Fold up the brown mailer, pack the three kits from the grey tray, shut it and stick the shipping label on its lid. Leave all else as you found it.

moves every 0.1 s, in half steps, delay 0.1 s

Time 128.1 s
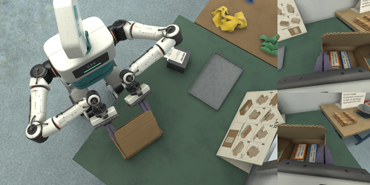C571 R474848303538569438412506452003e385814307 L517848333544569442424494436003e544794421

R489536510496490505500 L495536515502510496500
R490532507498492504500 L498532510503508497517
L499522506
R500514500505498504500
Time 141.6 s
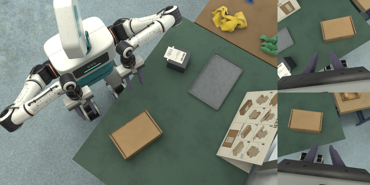C571 R440833332519594471416500446050e365789316 L499833370519594471416500446050e542781440

B500500533
R502500501 L501500503 B500500546
R502500501 B500500557
R502500501 B500500565
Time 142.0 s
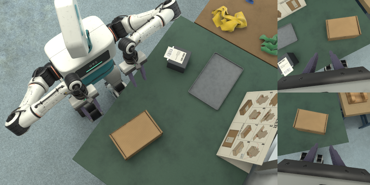C571 R449833334521594473421500438050e375789311 L504833378521594473421500438050e540781451

B500500570
B500500572
B500500572
B500500570
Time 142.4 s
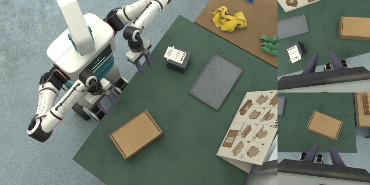C571 R468833342526594478436500423050e401789304 L513833396526594478436500423050e532781475

B500500565
B500500556
B500500546
B500500534
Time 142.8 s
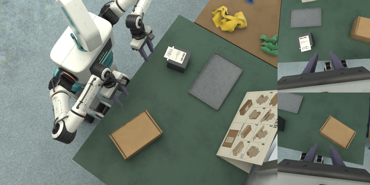C571 R484833353530594484453500412050e426789303 L517833415530594484453500412050e520781496

B500500521
hold
R499500497 L501500498
hold
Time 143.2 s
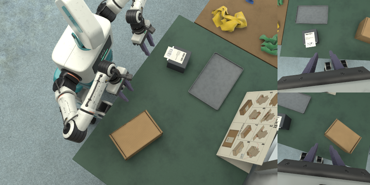C571 R489833358531594486459500409050e434789303 L517833422531594486459500409050e515781503

hold
hold
R497490481504504500500 L514512517497518497500
R493480462508510497500 L527524534492538494500
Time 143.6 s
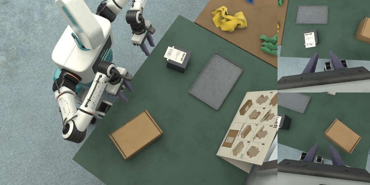C571 R489833358531594486459500409050e434789303 L517833422531594486459500409050e515781503

R490486452513516495500 L528526536489550491500
R491498446518518495500 L524522530488554488500
R491508441517518496500 L523520528488554484500
R492510444514516497500 L524520530487554481488
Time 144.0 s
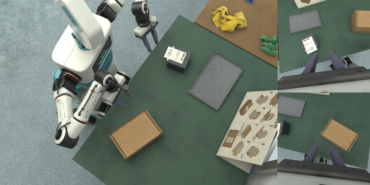C571 R487830348533594492450510414050e424795297 L523838429529590468430497428050e514798522

R491512446512514497500 L524520530487554479500
R490514443511514496500 L522520529486552477500
R490516443510512498500 L523520528486550472500
R492516444509512500460 L522520529485550469500
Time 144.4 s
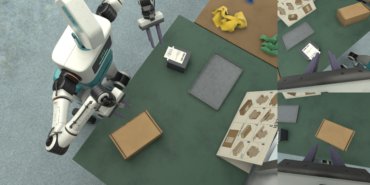C571 R485833335535594498441521422050e411804292 L528843435526581447408504462038e501816540

R492516444509512500460 L522520529486548468500
R489516445509510500460 L524520530484546467500
R490518443509510500500 L523520528483544464500e431540522
R492518444507510499460 L523520528482542462500e443540514
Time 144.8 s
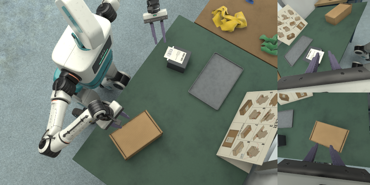C571 R483837323536593503435527429047e402811290 L533847442521568429403524495038e483828550

R492518444507508499475 L523520528484540458500e455534509
R489518445507508499500 L523522528482538457500e465528504
R489520445507508499500 L524522526480536456500e475526502
R491520446506508501500 L524524526481532454500e486526498
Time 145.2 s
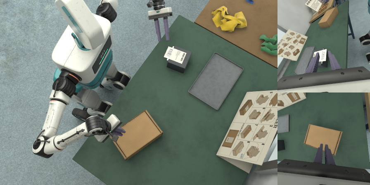C571 R480841309537593507430532436000e391818291 L539852448514549414420556519038e472837552

R492520444506508501500 L523526521480530452500
R492520444506508501500 L525530513480526456500
R490520443507508499500 L526540492486516472500
R490520448507508499500 L523546473497506488500
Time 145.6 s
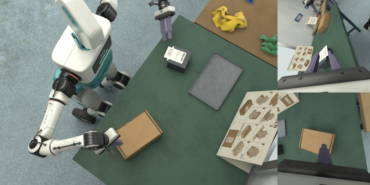C571 R479845298537592509427535441000e388819291 L544857452509532406444580522038e472840551

R494512469 L514532478
R498504490
L500502500
R500500500
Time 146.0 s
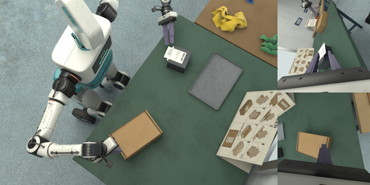C571 R477848291538592511426538445000e386821292 L547864448508530405449583522038e477838550

hold
hold
L497504481
L495508463
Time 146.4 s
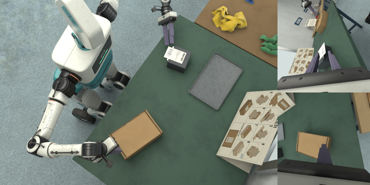C571 R477848291538592511426537445000e386821292 L547864448508531405449583523038e477838550

L494510458
L496506465500500500478
L498494479
L501484494
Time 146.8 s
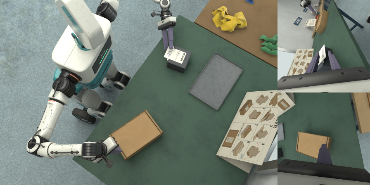C571 R477848291538592511426537445000e386821292 L546866440507531405449583523038e481835549

L500482500
L500486500
L498492499
hold
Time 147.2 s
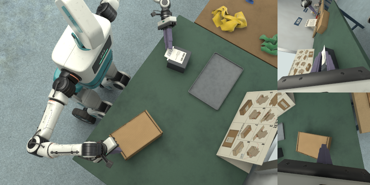C571 R477848291538592511426537445000e386821292 L546862439508531405449583523016e482835549

hold
L502500501500500500484
hold
hold
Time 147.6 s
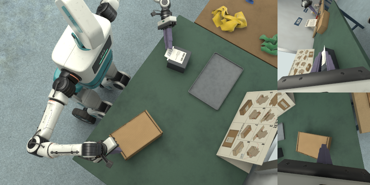C571 R477848291538592511426537445000e386821292 L546862439508531405449583523016e481835549

hold
hold
hold
hold
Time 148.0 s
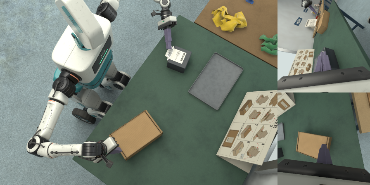C571 R477848291538592511426537445000e386821292 L546862439508531405449583523000e482835549

hold
L466472513
L436442527
L431422527
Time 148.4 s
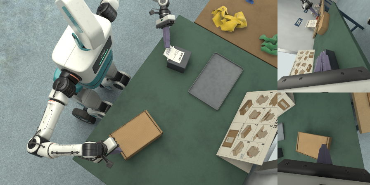C571 R477848291538592511426537445000e386821292 L539856442508531405449583522000e473839551

L444416508500502500500
L451430468500508500500e506498501
L452450431500514500500e545482496
L458472407499516502500
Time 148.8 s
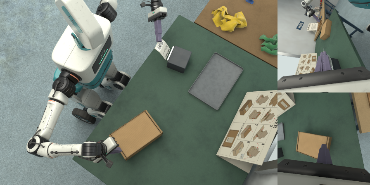C571 R477848291538592511426537445000e386821292 L529842439505531405450583525000e470841551

L464490399499514502500
L467498396500514500500
L469500397500514500500
L471500396500512500500
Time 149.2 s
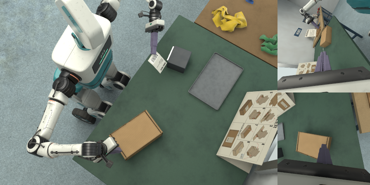C571 R477848291538592511426537445000e386821292 L521839416494532405453583531000e488829548

L471500396498512499500
L471500396498512499500e594452421
L471500396500512500500e590466410
L470500395500514500500e584474399
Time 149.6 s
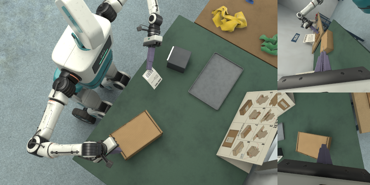C571 R477848291538592511425537445000e386821292 L514840394485532407456582536000e509815533

L471500396498514499500
L471500396497512501500
L472498394497512501500
L472500394498512499500
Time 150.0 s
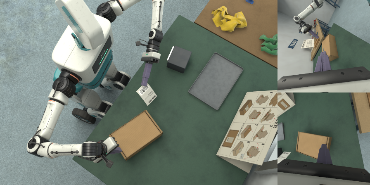C571 R477848291538592511425537445000e386821292 L507839371474532409460582540000e525810510

L472500394498512499500
L472500394498512499500
L473500397498512499500
L473500397500512500500e505522384
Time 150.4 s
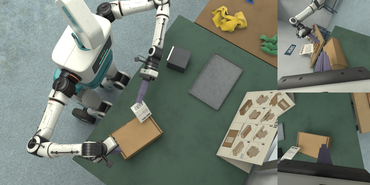C571 R477848291538592511425537445000e386821292 L500839348465531412464583543000e533811485

L472500394499512502500e496526385
L472500394497508501500e486520387
L475500402498504499500e479512399
L485500439e484508441
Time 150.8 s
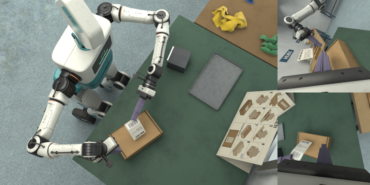C571 R477848291538592511426537445000e386821292 L493839325457531415467583546000e532816460

L498500479e495504482
Le500498500
hold
hold
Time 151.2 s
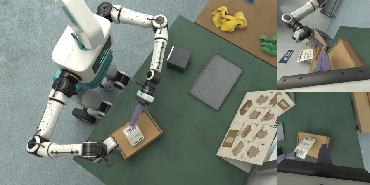C571 R477848291538592511426537445000e386821292 L492839320458531415468583546000e530817452

hold
hold
hold
L503500499
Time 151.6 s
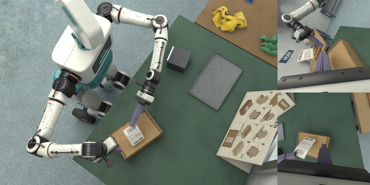C571 R477848291538592511426537445000e386821292 L492839320458531415468583546000e530817452

hold
hold
hold
R525500513 L500524500
